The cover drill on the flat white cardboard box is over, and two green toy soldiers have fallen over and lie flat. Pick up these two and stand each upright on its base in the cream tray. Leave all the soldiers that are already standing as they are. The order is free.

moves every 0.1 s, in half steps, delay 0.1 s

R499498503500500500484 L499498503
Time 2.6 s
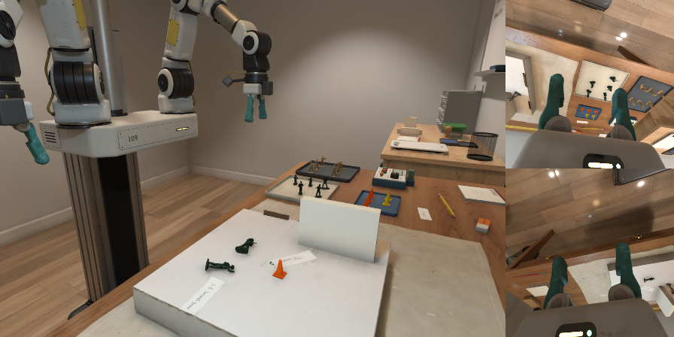C517 R412534358500600500547500588072e401437422 L507528464500600500547500588072e453437507

R501494502501508497500
R506486501500520496500
R514482500500538493500
R526484500502550489500
R539490498505560485500
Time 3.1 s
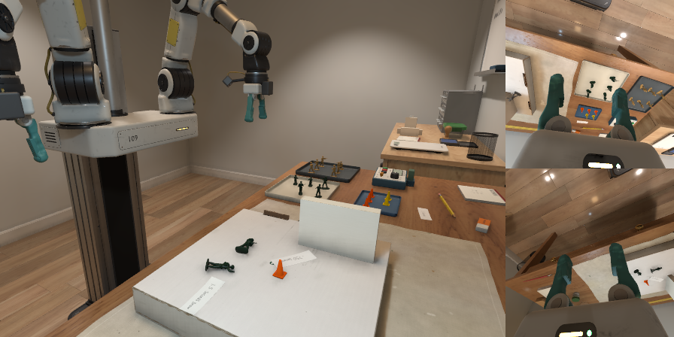C517 R415532358504600500562498578056e401437422 L507528464500600500547500588072e453437507

R550496496506564484500
R558502494508566483500
R561506494509566485500
R565508494512566485500
R569510493514566484500
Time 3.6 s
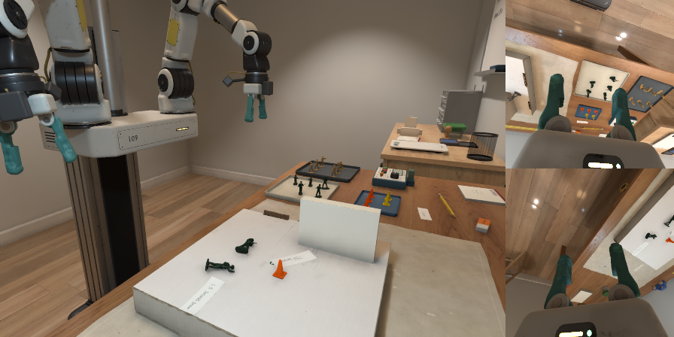C517 R428532356517599501593484532056e403438420 L507528464500600500547500588072e453437507

R572514494514564484500
R574514493515564483500
R574516493518564484500
R577518494521564484500
R578520492521564484500
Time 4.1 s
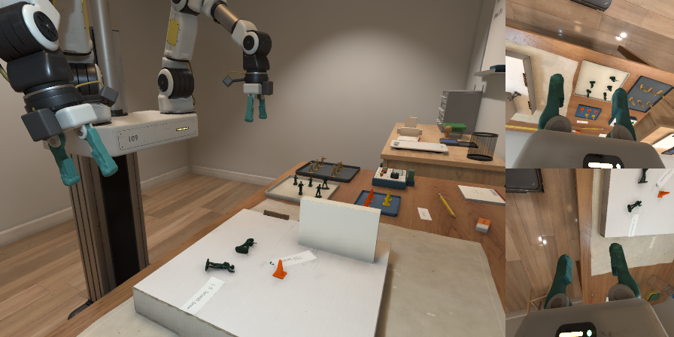C517 R447537354530595502592471474056e409441415 L507527464500600500547500588072e453437507

R580520491522562483500
R578520492525562484500
R578522492526562485500
R579524494528562484500
R578526492528560484500
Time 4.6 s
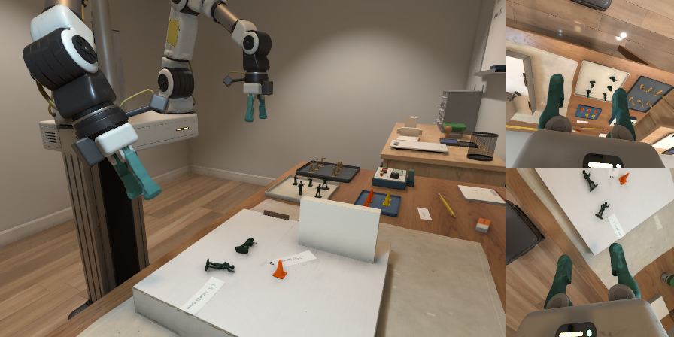C517 R467542352543590503560474424056e418448408 L507527464500600500547500588072e453437507

R576530492531558485500
R576534492532558484500
R568540495531552485500
R558544494526544488500
R538544497516528492500
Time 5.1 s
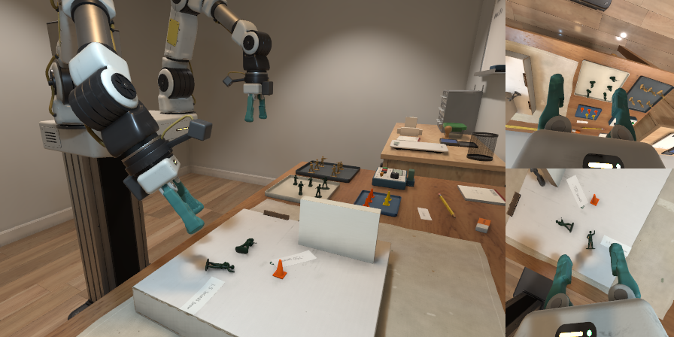C517 R486552349555584504514495401056e426458402 L507528464500600500547500588072e453437507

R523542499507512496500
R510532501
hold
hold
hold
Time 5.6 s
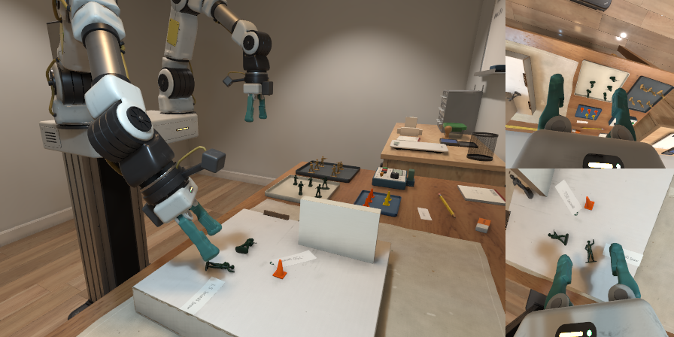C517 R491560349557582503505500400056e430465398 L507528464500600500547500588072e453437507

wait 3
R499496503
hold
hold
R498500504500502500480
R494510506500508500500
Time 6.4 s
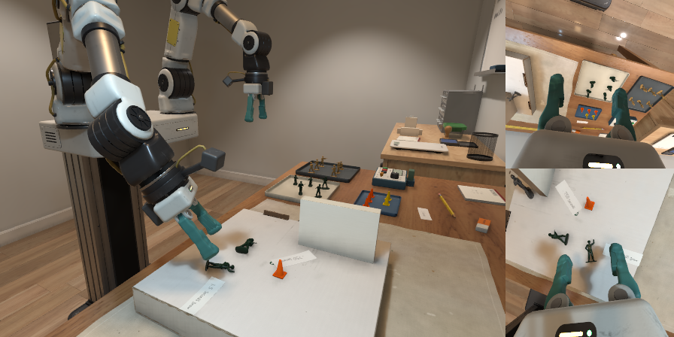C517 R491559349557582503505500400056e430465398 L507528464500600500547500588072e453437507

R493524507499512498500
R491532508499512498500
R490534506500508500500
R492530505500504500500
R496524505
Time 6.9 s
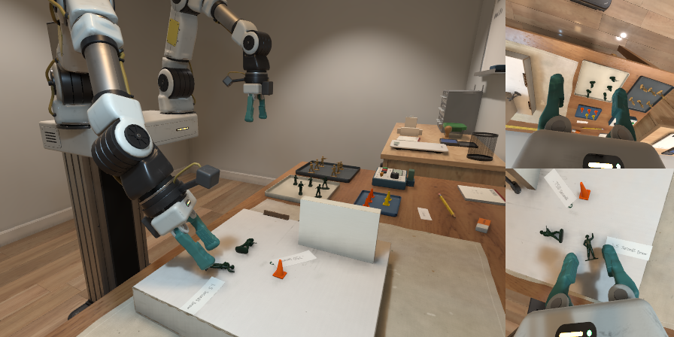C517 R489567350557582499497500400036e429466396 L507528464500600500547500588072e453437507

R498514504
R498508504
hold
hold
hold
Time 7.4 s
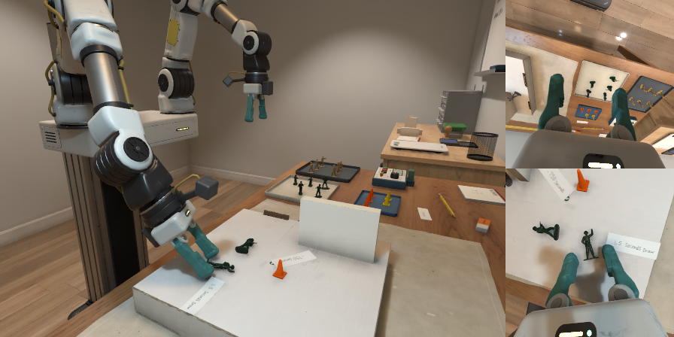C517 R489570351557582498497500400036e429469395 L507528464500600500547500588072e453437507

R500496500500502500478
hold
hold
R499498503
hold
hold
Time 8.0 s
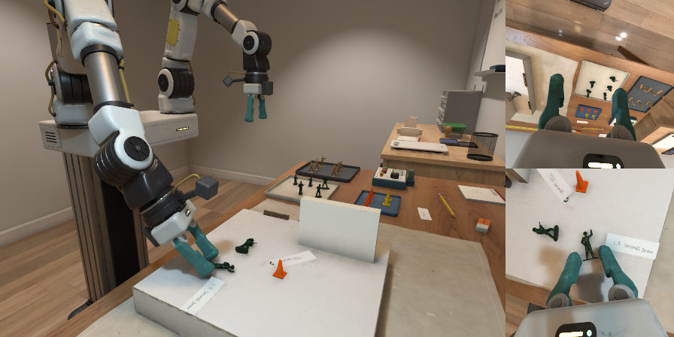C517 R489570350557582498496500400021e429469395 L507528464500600500547500588072e453437507

hold
hold
R499488503
R499472503500500500490
R494460506
R487462513
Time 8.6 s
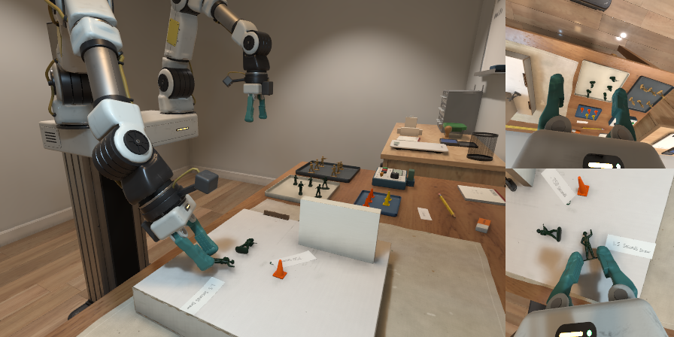C517 R489566350557582498496500400021e429467396 L507528464500600500547500588072e453437507

R485472514
R492486510
hold
R499500503
hold
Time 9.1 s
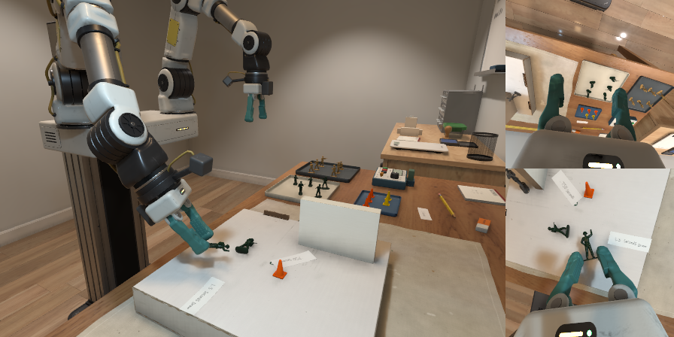C517 R487562352557582498496500400020e427462398 L507528464500600500547500588072e453437507

hold
hold
R505482516500494488500 L499500503500500500460
R514466534501486476500 L500500500497502499460
R527460561501482464500 L505504490489508502460
R538466589501480457500 L510508479479516504500
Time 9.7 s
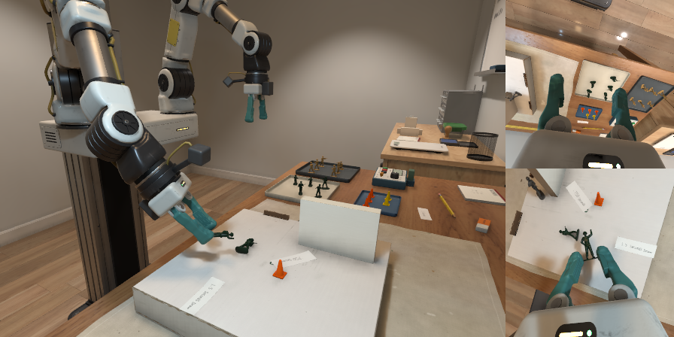C517 R489558356566575502502500400020e424461398 L507528464500600499548501588071e453437507

R546476608499478453500 L518512472465524508466
R551482617499478453500e491514482 L521512470455532508500
R551486620499480451500 L524512468448536505500
R550490622499482451500e500546467 L526512467443536501500
R549492621496482450500e484572446 L529510464440536498500
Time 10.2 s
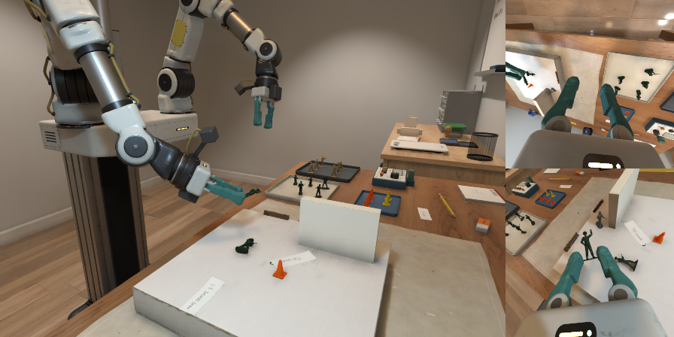C517 R501553384588545515519495402020e419461394 L512531456490594467567531568030e460439508

R547492622497482447500e476602432 L531510459437536495500
R548490619496484446500e479630435 L532514453438532492500
R545490618498486444500e486652449 L530520450439528490500e589556531
R540488607496490450500e497646469 L528526447446522490500e590568540
R532488591496492457500e502630489 L522528445459516491500e581572538
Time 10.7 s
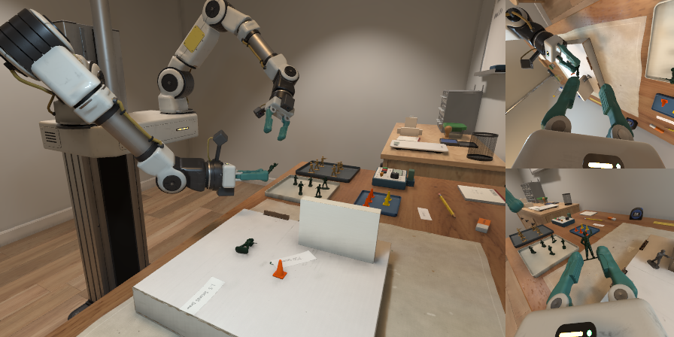C517 R513552413596504526527482405020e415487380 L520536444480568430583551525030e477448512

R525488569498494471500e504598500 L508526450475510495500e559560522
R517492549500496481500e503572505 L498522461
R506496527e503540505 L495512477
Re498516501 L496504491499498498500
R498498504 L497498499
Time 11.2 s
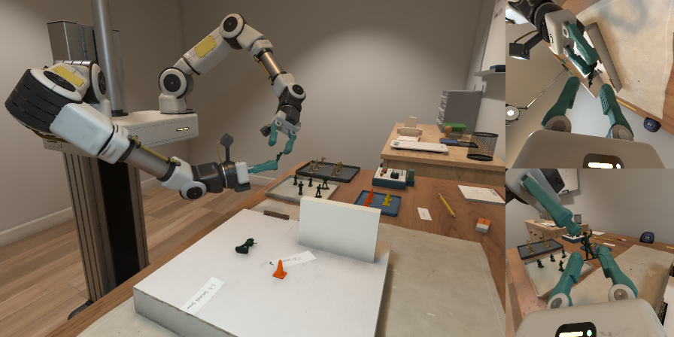C517 R518550427595486529526476406020e415509379 L522541434477558422585551512030e490460516

R499498503
hold
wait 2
L497498502
hold
hold
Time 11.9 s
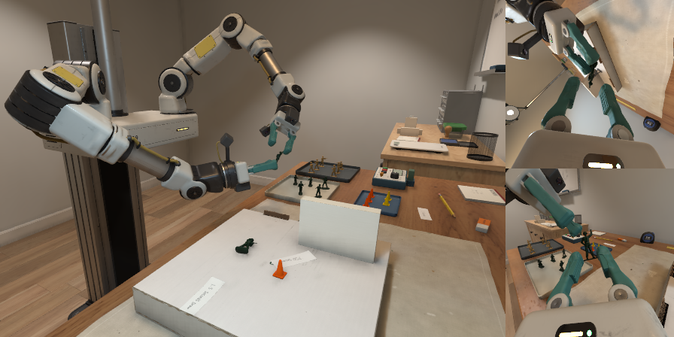C517 R518550427594486530526476406020e415510379 L522541434478558421585550513030e490460516

hold
L497504492
L495510484
L493514478
L492514477
L491512479
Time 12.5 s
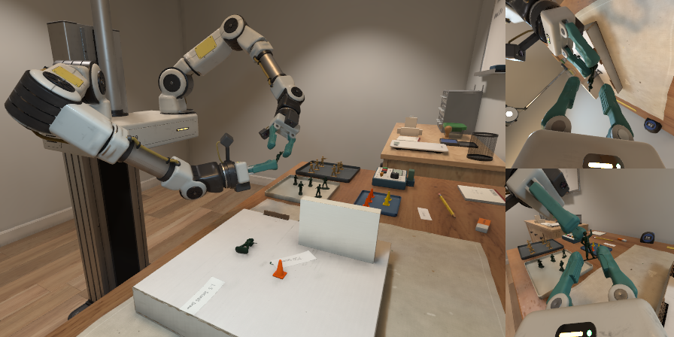C517 R518550427595486530526476406020e415510379 L521543432478558421585550513030e491462515

L495508484
L495506489
hold
L497500499
hold
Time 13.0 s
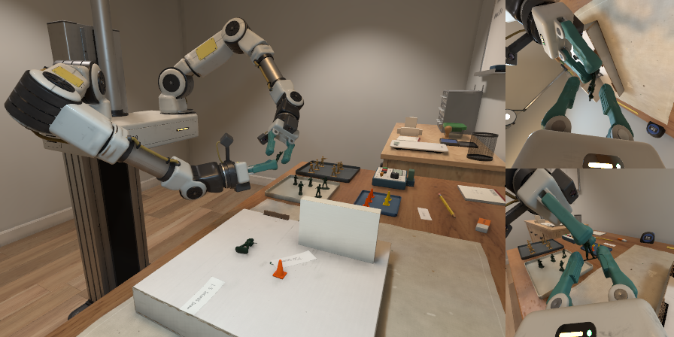C517 R518550427594486530526476406020e415510379 L520546428478558421585550513030e492464513

L498498501498500501470
hold
hold
hold
hold
hold
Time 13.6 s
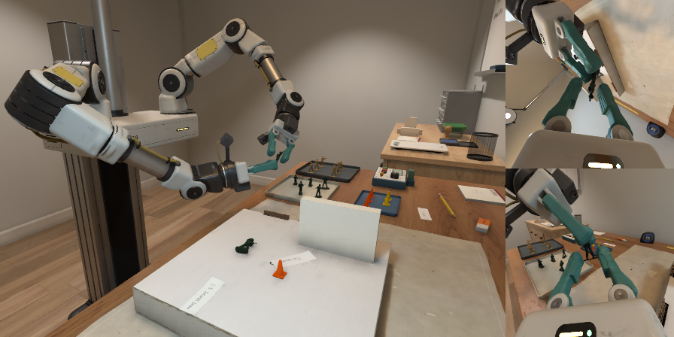C517 R518550427594486530526476406020e415510379 L520546427477557421585551512011e492464513

R498498501499500498500
hold
hold
hold
R498498501500500500519
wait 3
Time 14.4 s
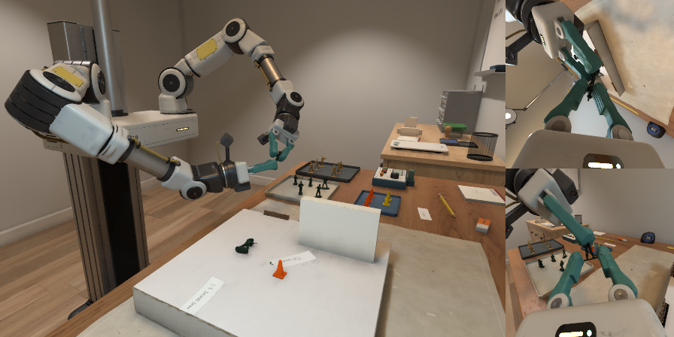C517 R518550427594486530526476407022e415510379 L520546427477557421585551512007e492464513

hold
hold
R497498499
R494500499e492506498
R490500499e484516498
R484500498e479518497
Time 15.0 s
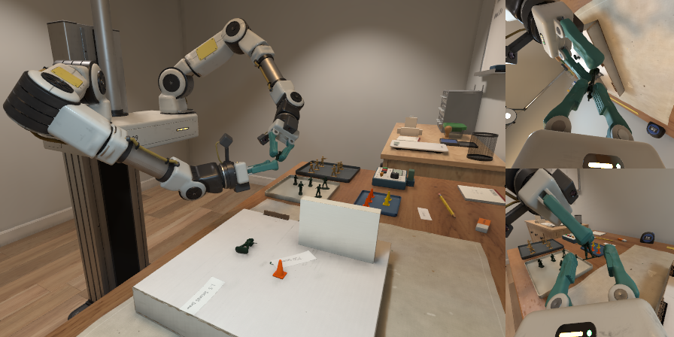C517 R517550426594486530526476407040e415510379 L520546427477557421585551512007e492464513

R480502494503500505500e470510493 L501494509503502493500
R478504492511500517500e466498491 L505484523507504486500
R478504488518502531500e465478489 L514484548513506475500
R476504485525504546500 L524494575519510466500
R477506479527508556500 L532508598525512460500
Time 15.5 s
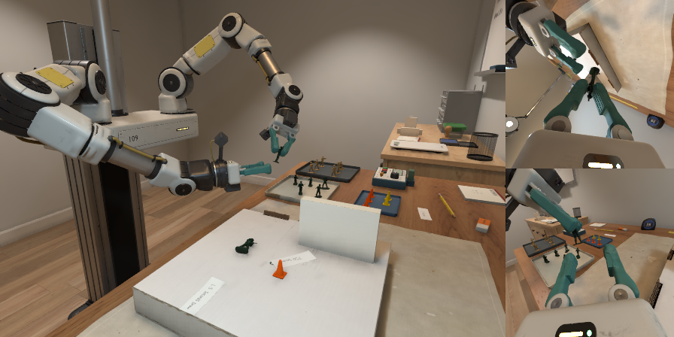C517 R513552424596498528528488405040e407511377 L522544434483564425591539512007e489460514

R479506475526510562500 L536518608526514459500
R482506471521514565500 L537532609527514464500
R483506466517516567500e544342538 L536546605526514467500
R485506462510520567500e563330569 L530564590522510474500
R488504455503524567500e574336600 L522582571516508480500
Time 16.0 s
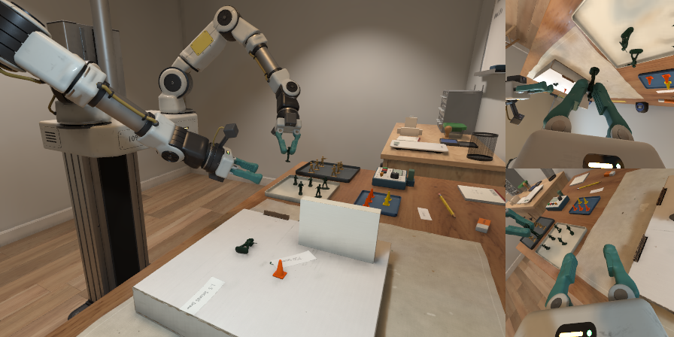C517 R508554416587545522514520403040e407484379 L531552460498582442600507506007e485454519

R489500450496530567500e580354629 L514588548510504489500
R491496442488536562500e583382648 L508582528
R492492439481540555500 L501562513
R494488435475546547500 L499542506
R496486434472550537500 L497526502
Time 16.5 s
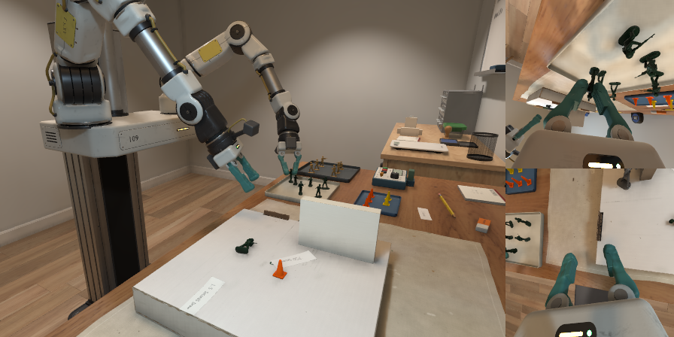C517 R505555403555584497477511403040e425452408 L534571468502585447600500504007e493464523

R497486433468556528500e572504639
R498486435464560518500e567524619 L497502499
R499488436463562509500e561538599
R500490441463564502500e556548576
R499492446466566496500e550552551
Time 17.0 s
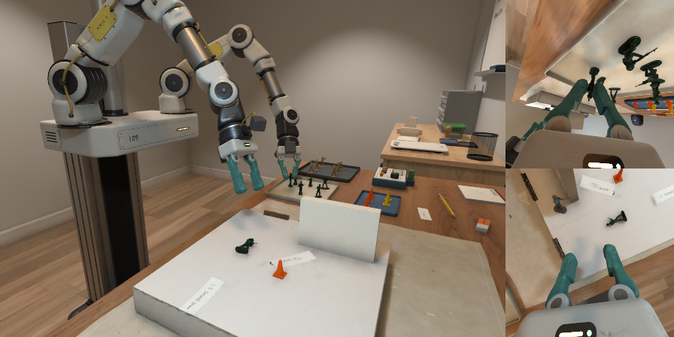C517 R504553387526585455433482428040e441453438 L534574469502585447600500504007e494467524

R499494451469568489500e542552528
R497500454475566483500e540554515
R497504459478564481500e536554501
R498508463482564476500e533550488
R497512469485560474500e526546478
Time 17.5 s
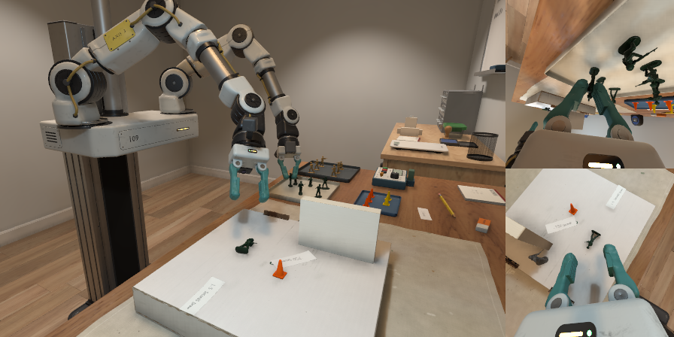C517 R504553376500572430403483482040e451464444 L534574469502585447600500504007e494467524

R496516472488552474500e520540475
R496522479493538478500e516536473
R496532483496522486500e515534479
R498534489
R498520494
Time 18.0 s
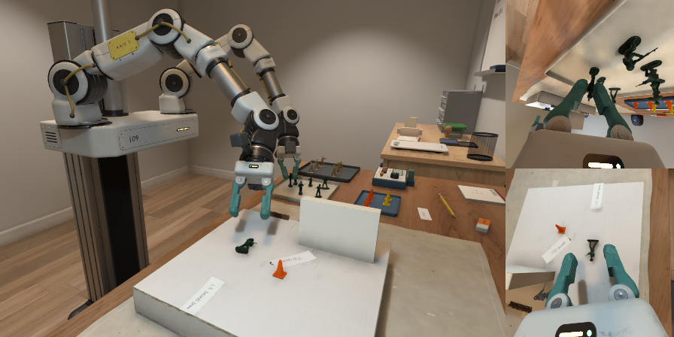C517 R503560370487568428401500517040e456474439 L534573469502585447600500504007e494467524

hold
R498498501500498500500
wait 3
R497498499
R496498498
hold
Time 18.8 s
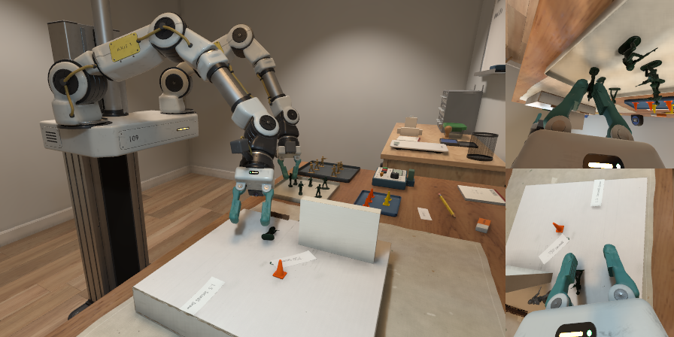C517 R503561370488568428401500516040e457476438 L534574469502585447600500504007e494467524

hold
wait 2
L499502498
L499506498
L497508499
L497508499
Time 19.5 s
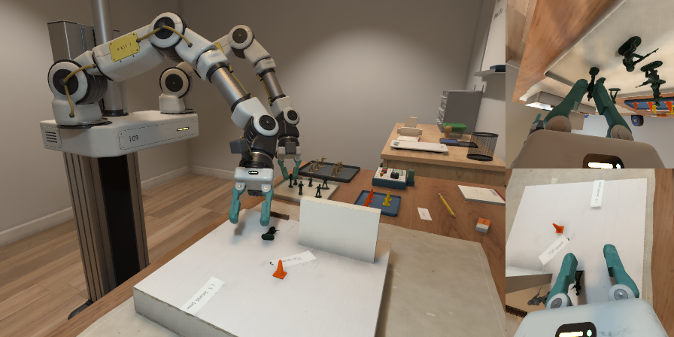C517 R503561369488568428401500516040e457476438 L534574468502585447600500504007e495467524

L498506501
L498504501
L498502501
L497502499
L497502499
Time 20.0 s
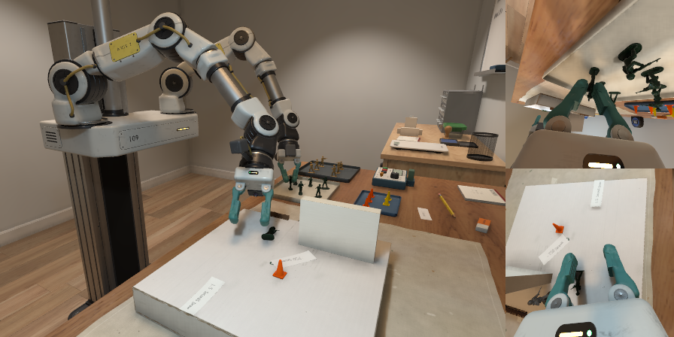C517 R503561369488568428401500516040e457476438 L534576468502585447600500504007e496469524

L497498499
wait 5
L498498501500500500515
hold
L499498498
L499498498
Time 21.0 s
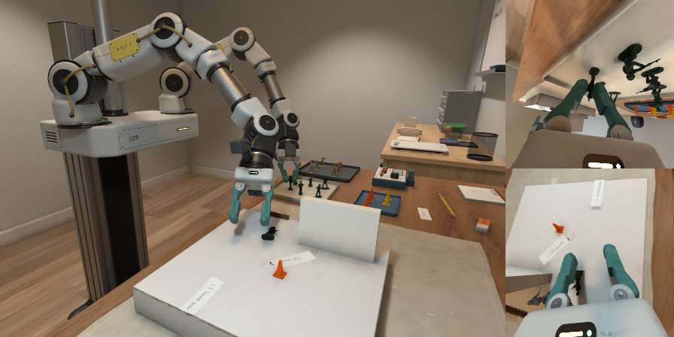C517 R503561369488568428401500516040e457476438 L534576469502585447600500504010e496469524

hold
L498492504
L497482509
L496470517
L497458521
